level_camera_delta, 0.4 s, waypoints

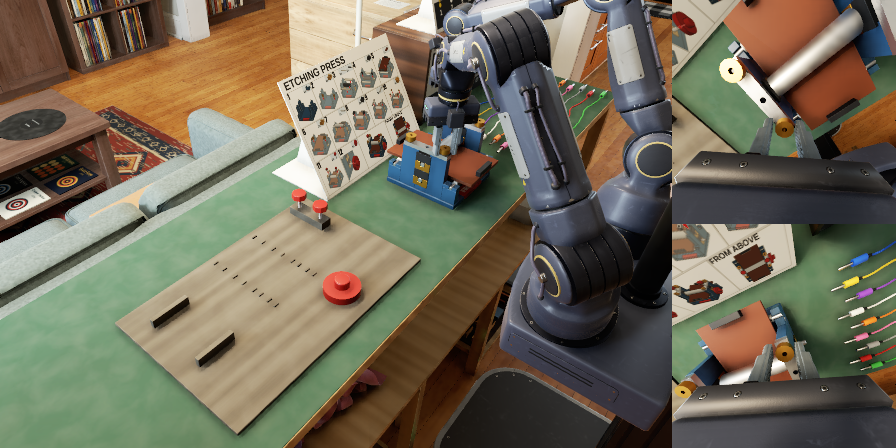R 292 624 1223, 0 100 0, 85 0 53, 30. L 255 625 1033, 0 100 0, 99 0 12, 30. Base. Camera 773, 1 64 77, 100 -1 0

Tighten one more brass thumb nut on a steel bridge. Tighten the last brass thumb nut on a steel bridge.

R500500500500391500500 L500500501500390500500 B500500500
